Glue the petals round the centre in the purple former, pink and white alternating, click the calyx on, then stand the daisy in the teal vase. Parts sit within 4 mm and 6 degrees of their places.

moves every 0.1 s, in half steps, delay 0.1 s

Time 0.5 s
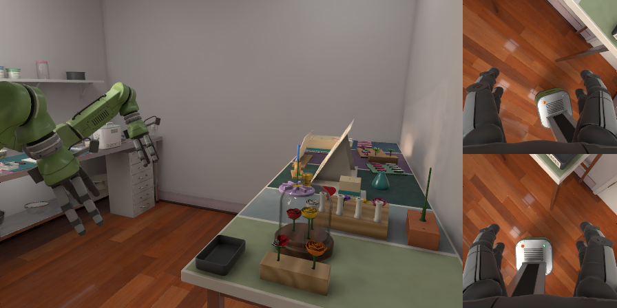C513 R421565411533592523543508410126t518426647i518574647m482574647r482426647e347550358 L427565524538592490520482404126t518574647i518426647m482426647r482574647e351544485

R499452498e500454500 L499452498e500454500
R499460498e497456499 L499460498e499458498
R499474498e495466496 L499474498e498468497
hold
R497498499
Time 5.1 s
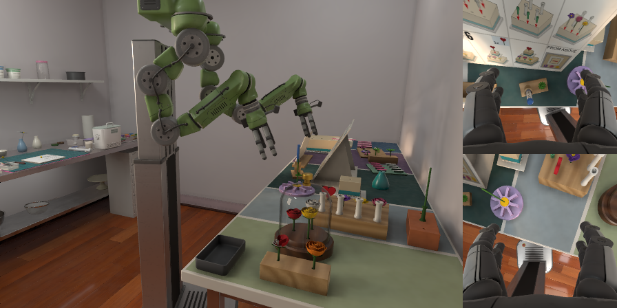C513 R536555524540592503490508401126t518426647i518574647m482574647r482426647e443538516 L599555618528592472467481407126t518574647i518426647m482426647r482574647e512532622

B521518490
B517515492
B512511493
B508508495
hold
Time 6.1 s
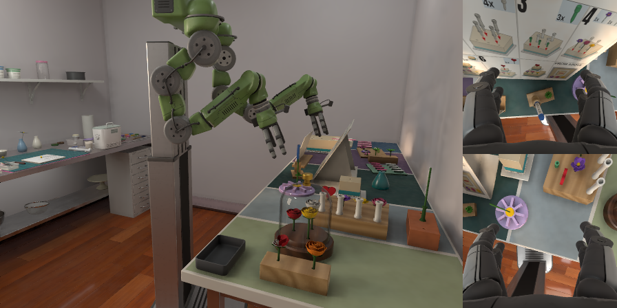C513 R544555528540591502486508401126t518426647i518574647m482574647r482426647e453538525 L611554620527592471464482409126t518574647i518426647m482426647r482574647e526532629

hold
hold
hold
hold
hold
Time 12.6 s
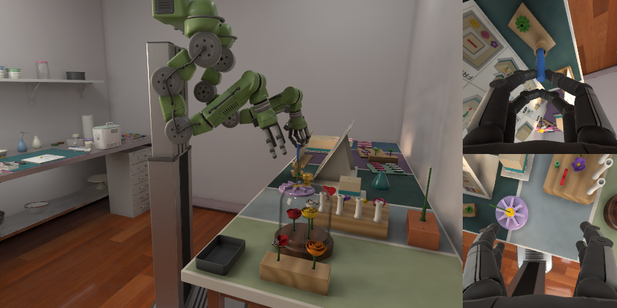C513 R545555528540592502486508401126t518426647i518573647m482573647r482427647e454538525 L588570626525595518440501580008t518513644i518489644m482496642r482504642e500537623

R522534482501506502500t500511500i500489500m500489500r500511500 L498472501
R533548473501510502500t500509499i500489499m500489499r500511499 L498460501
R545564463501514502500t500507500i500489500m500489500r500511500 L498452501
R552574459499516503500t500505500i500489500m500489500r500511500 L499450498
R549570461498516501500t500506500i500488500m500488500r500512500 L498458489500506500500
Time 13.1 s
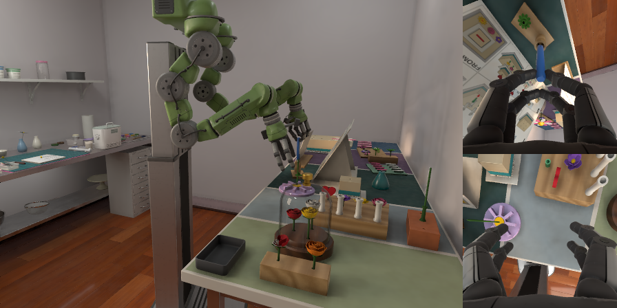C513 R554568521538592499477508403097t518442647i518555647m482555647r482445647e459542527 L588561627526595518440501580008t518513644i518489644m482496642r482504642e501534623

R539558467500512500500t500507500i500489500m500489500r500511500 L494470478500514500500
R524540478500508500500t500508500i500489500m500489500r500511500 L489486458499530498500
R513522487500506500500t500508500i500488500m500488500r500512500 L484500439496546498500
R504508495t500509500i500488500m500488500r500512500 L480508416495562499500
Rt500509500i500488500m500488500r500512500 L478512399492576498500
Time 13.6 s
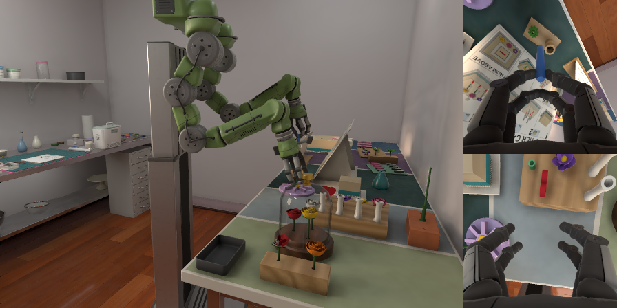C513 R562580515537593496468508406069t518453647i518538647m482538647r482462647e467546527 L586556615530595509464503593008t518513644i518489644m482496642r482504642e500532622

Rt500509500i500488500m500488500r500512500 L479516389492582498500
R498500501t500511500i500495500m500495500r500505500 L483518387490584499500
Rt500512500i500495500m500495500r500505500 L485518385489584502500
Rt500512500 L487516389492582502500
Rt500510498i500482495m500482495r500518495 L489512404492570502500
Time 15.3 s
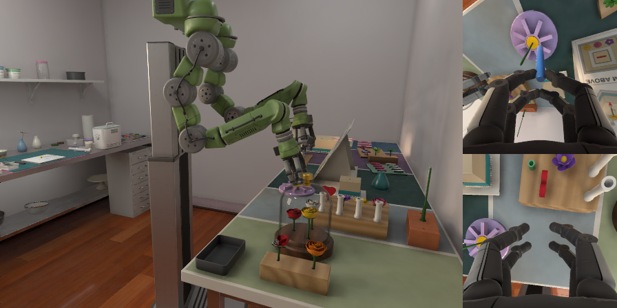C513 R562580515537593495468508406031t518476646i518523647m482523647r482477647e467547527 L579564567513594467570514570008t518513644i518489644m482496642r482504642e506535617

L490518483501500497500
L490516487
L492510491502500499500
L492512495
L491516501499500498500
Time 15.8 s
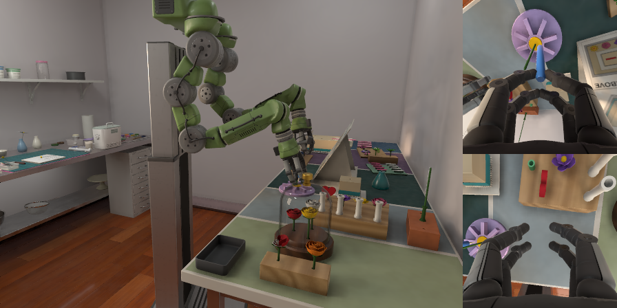C513 R562580515537593495468508406031t518476646i518523647m482523647r482477647e467547527 L578568564514594469571512569008t518513644i518489644m482496642r482504642e505537616

L493512504
L495502503
L492492502501500497500
L489486502501500495500
L480488498503500493500
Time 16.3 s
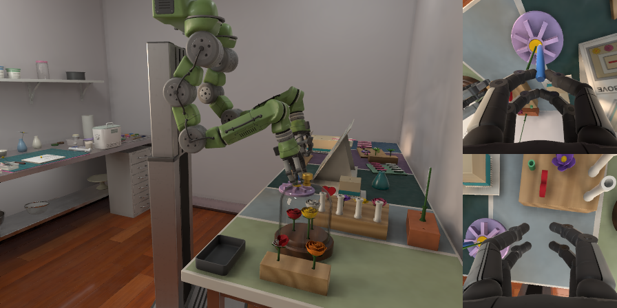C513 R562580515537593495468508406031t518476646i518523647m482523647r482477647e467547527 L576570564516594469571511569008t518513644i518489644m482496642r482504642e503538617

L475494497504500491500
L478504495504500491500
L485512495
L495510499502500499500
L497502499502500499500
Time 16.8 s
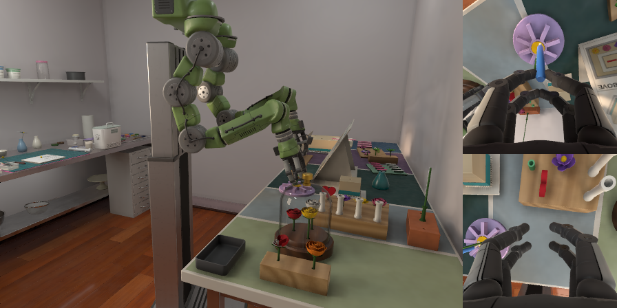C513 R562580515537593495468508406031t518476646i518523647m482523647r482477647e467547527 L572570563522593471572505570008t518513644i518489644m482496642r482504642e498539619

L493492497502500496500
L488486496502500496500
L491488496502500496500
L495494499
hold
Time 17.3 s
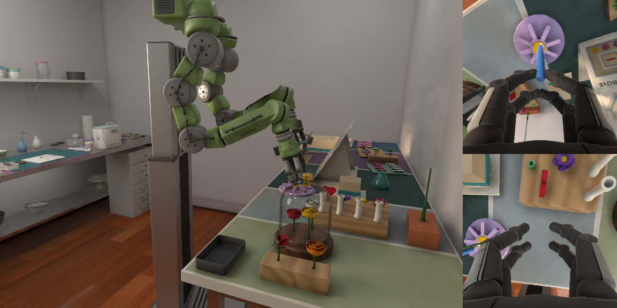C513 R562580515537593495468508406031t518476646i518523647m482523647r482477647e467547527 L571568562524593474572501570008t518513644i518489644m482496642r482504642e497539619

hold
L489500493502500496500
L481502484508498493500
L482508483508498493500
L488512488506500494500
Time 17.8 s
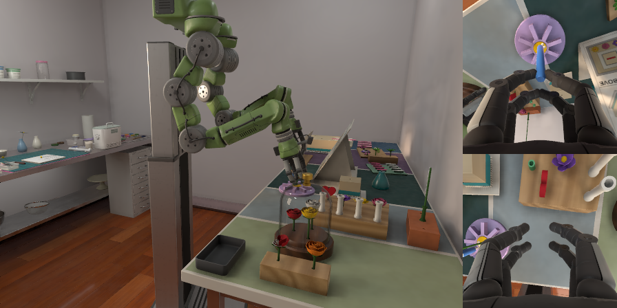C513 R562580515537593495468508405031t518476646i518523647m482523647r482477647e467547527 L569568561527593476571497570008t518513644i518489644m482496642r482504642e496539619

L494508494
hold
L495494496502500499500
L492486491505500497500
L492488484507500496500
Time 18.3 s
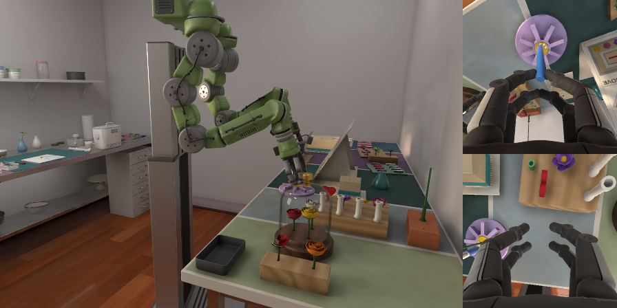C513 R562580515537593495468508406031t518476646i518523647m482523647r482477647e467547527 L567570558530593479571493570008t518513644i518489644m482496642r482504642e496540619

L494498478510500497500
L496508481508500498500
L498512489
L498508497
hold
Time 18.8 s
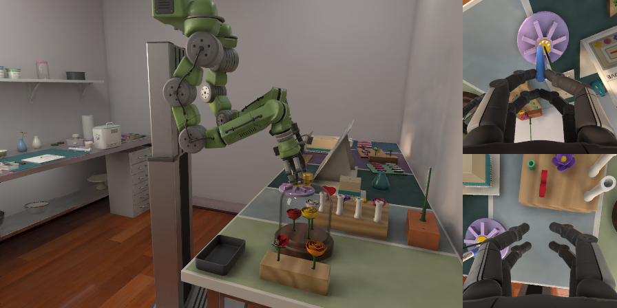C513 R562580515537593495468508406031t518476646i518523647m482523647r482477647e467547527 L566570554532594486571487569008t518513644i518489644m482496642r482504642e498539616

L499492498502500499500
L500486493503500501500
L507488489504500502500
L512498488504500502500
L511506491502500503500
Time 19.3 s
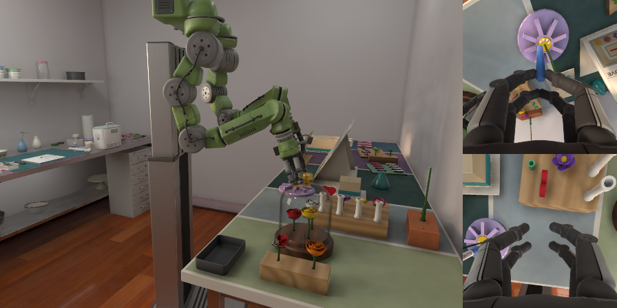C513 R562580515537593495468508406031t518476646i518523647m482523647r482477647e467547527 L567569553531594487571486569008t518513644i518489644m482496642r482504642e500538613

L505512497
L501510502
L499502503
L503492501501500502500
L509486499500500504500
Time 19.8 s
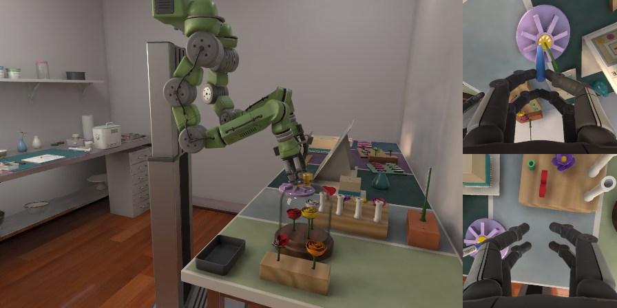C513 R562580515537593495468508406031t518476646i518523647m482523647r482477647e467547527 L569570551530595488571486569008t518513644i518489644m482496642r482504642e502538612

L517488501497498507500
L520496506496498509500
L517504509495500508500
L511510507496500505500
L503510505
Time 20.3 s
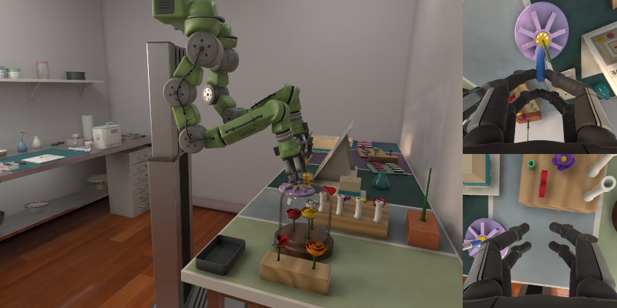C513 R562580515537593495468508406031t518476646i518523647m482523647r482477647e467547527 L573569552523596486571493570008t518513644i518489644m482496642r482504642e506536610

L499500503
L503492505498500501500
L510486508496500505500
L515488514492500510500
L519496519490500511500
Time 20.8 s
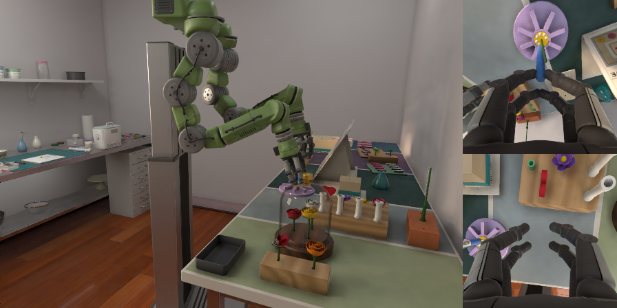C513 R562580515537593495468508406031t518476646i518523647m482523647r482477647e467547527 L575569553521597484571496570008t518513644i518489644m482496642r482504642e507536610

L514506520492500507500
L506512513495500503500
L500508507
hold
L501492506498500501500
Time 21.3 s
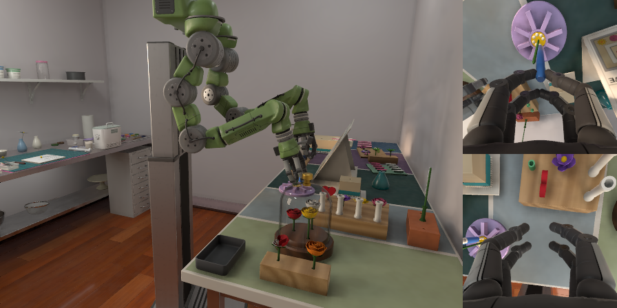C513 R562580515537593495468508405031t518476646i518523647m482523647r482477647e467547527 L578570557515596478571505570008t518513644i518489644m482496642r482504642e509536611

L504486511495500503500
L507490519491500505500
L503498524491500505500
L500506519492500502500
L497512511
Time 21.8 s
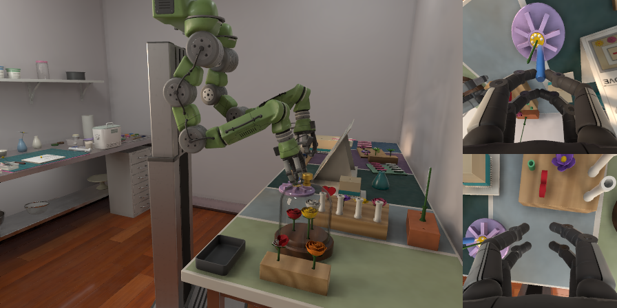C513 R562580515537593495468508406031t518476646i518523647m482523647r482477647e467547527 L580569560512596473571510570008t518513644i518489644m482496642r482504642e509535613

L497508507
hold
L496492505498500501500
L498486508497500499500
L503484512
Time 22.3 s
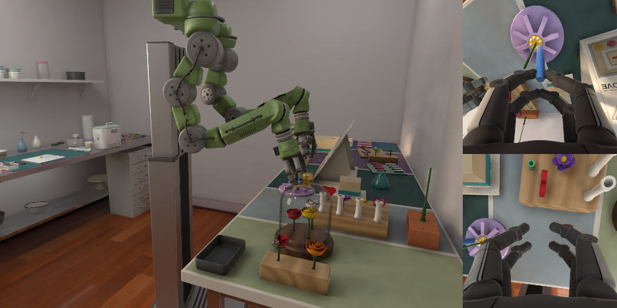C513 R562580515537593495468508406031t518476646i518523647m482523647r482477647e467547527 L579570562512595471571512569008t518513644i518489644m482496642r482504642e508536614

L507484515
L514478524498498501500
L522474529
L519478524499500498500
L512486516
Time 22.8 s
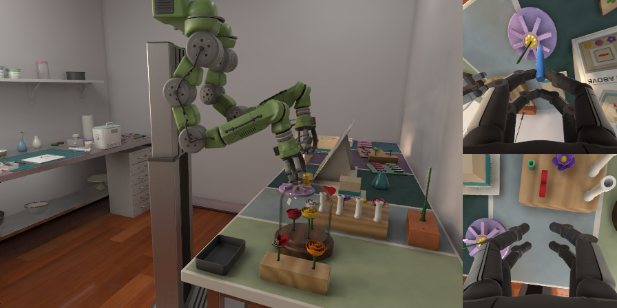C513 R562580515537593495468508405031t518476646i518523647m482523647r482477647e467547527 L583565567512595470570513570008t518513644i518489644m482496642r482504642e510534615

L503492510
hold
hold
hold
L499498510500494500500
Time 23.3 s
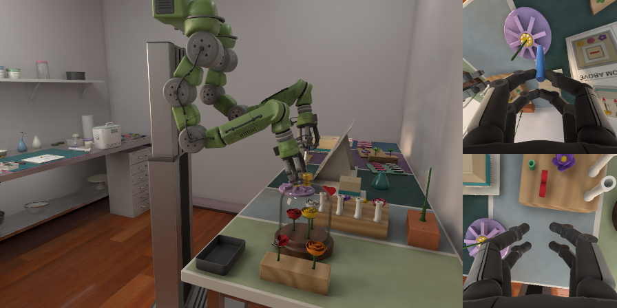C513 R562580515537593495468508406031t518476646i518523647m482523647r482477647e467547527 L584563569513594470571513569008t518513644i518489644m482496642r482504642e511533615

L501496525500486500500
L503494547502474499500
L505490567505462497500
L506488587507450496500
L509486604507440496500
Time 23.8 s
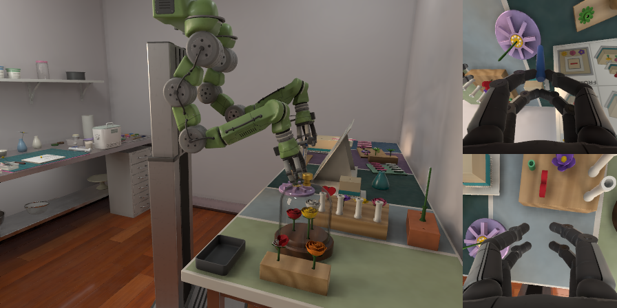C513 R562580515537593495468508406031t518476646i518523647m482523647r482477647e467547527 L586561581521595475553510584008t518513644i518489644m482496642r482504642e507533618

L512486612508432498500
L515486615508430498500
L516486612511432498500
L516486607510434501500
L514488592507442500500
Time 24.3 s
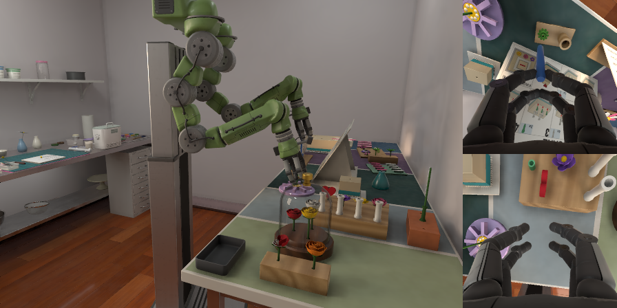C513 R562580515537593495468508406031t518476646i518523647m482523647r482477647e467547527 L589558612531595499494503600008t518513644i518489644m482496642r482504642e502532622

L512490574507454500500
L509494550505468501500
L504494530504480500500
L500496512
L498498504
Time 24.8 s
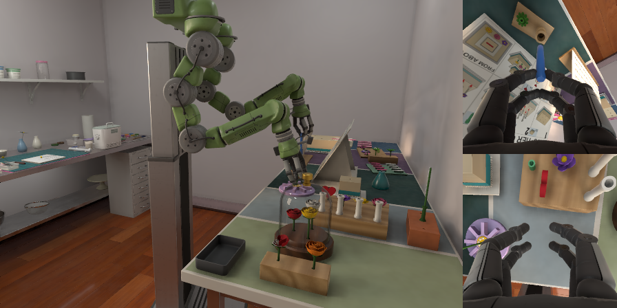C513 R562580515537593495468508405031t518476646i518523647m482523647r482477647e467547527 L592556627528595512462499593008t518513644i518489644m482496642r482504642e505529623

hold
hold
L493502497
L491504496
L485512495
L482518494
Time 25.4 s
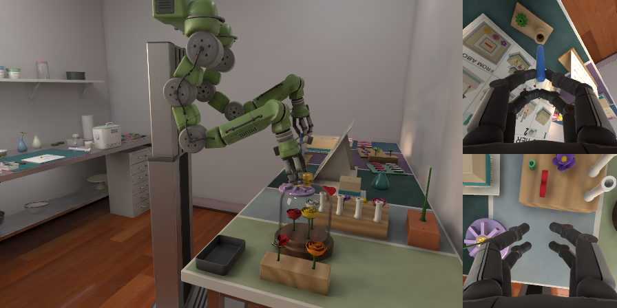C513 R562580515537593495468508405031t518476646i518523647m482523647r482477647e467547527 L591557627528595513462499593008t518513644i518489644m482496642r482504642e504530623

L482526494
L488532496
L492538498
L496536500
L498530501
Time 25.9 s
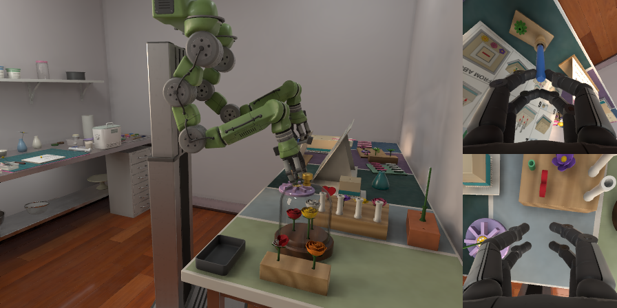C513 R562580515537593495468508405031t518476646i518523647m482523647r482477647e467547527 L588565625528595513462499593008t518513644i518489644m482496642r482504642e499533623

L498524501
L498516501
L497508499
L497502499
Lt500474486i500537476m500530479r500470479
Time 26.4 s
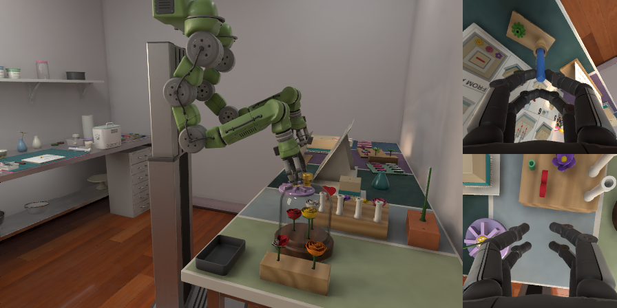C513 R562580515537593495468508405031t518476646i518523647m482523647r482477647e467547527 L588571626528595513462499593008t518513644i518489644m482496642r482504642e498535623

Lt500491496i500514494m500511494r500489494
Lt500501500i500500501m500500501r500500501
Lt500501500i500499500m500499500r500501500
Lt500501500i500499500m500499500r500501500
Lt500501499i500498499m500499499r500501499
Lt500505500i500494500m500493501r500507501
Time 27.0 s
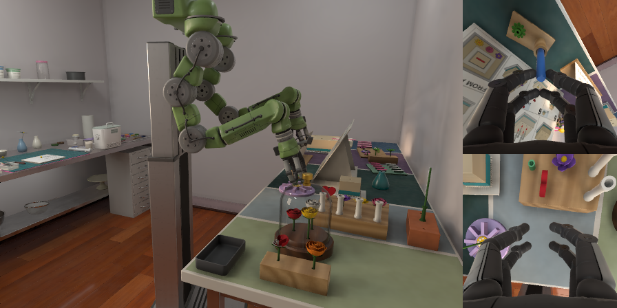C513 R562580515537593495468508405031t518476646i518523647m482523647r482477647e467547527 L588571626528595513462499593014t518516645i518486645m482493643r482507643e498535623

Lt500509501i500490501m500488502r500512502
Lt500507502i500492502m500487503r500513503
Lt500503501m500490502r500510502
Li500498501m500494502r500506502
hold
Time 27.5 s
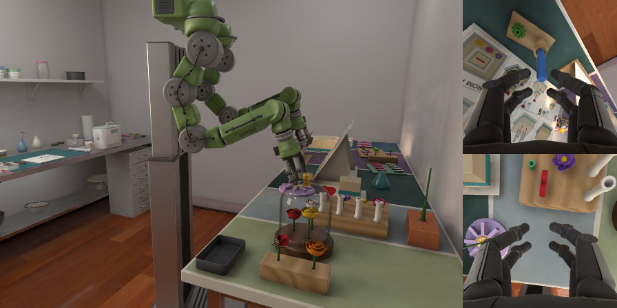C513 R562580515537593495468508405031t518476646i518523647m482523647r482477647e467547527 L588571626528595513462499593031t518524646i518477646m482479646r482521646e498535623

Li500499500m500498501r500502501
hold
hold
hold
hold
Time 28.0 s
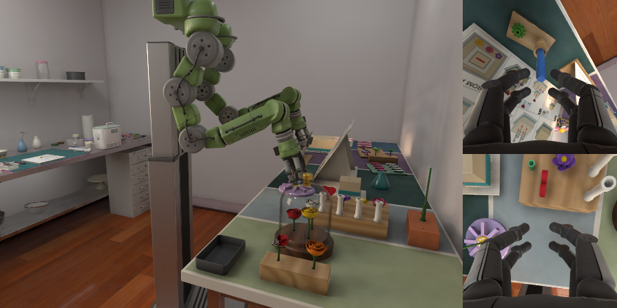C513 R562580515537593495468508405031t518476646i518523647m482523647r482477647e467547527 L588571626528595513462499593032t518524646i518476646m482477647r482523647e498535623

L497494499
L495486499
L492480498
L492474498500498500500
L494466506497494499500
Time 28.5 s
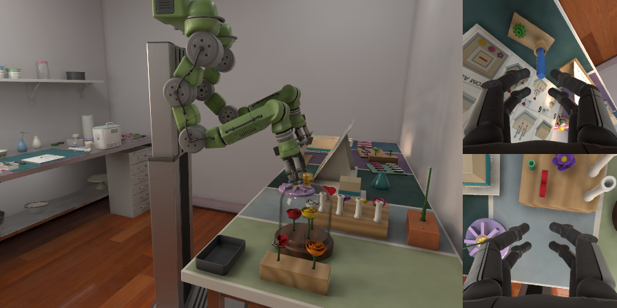C513 R562580515537593495468508405031t518476646i518523647m482523647r482477647e467547527 L587568625528595513462499593032t518524646i518476646m482477647r482523647e497535623

L498458515496490498500t500498500i500502500m500502500r500498500
L501450529495484496500t500496499i500506498m500507498r500493498
L508440544493476492500t500485495i500522492m500522492r500478492
L515428559491466489500t500497499i500506498m500506498r500494498
L517418571491458485500t500504502i500494502m500493502r500507502
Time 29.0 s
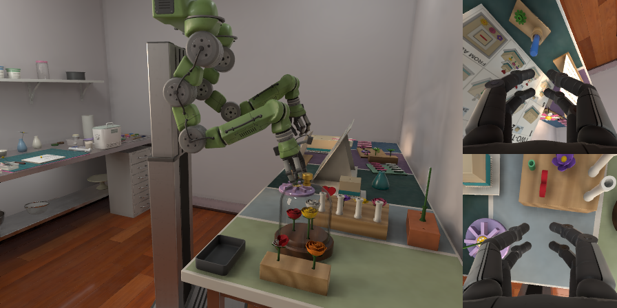C513 R562580515537593495468508405031t518476646i518523647m482523647r482477647e467547527 L589554633531594512448506585010t518515644i518489643m482489643r482511643e500530624

L517414578491454485500
L513418579491454485500e535472516
L506428583489448486500i500497501m500497501r500503501e536480520
L497444591487442487500e532484523
L483462599484434489500e523486526
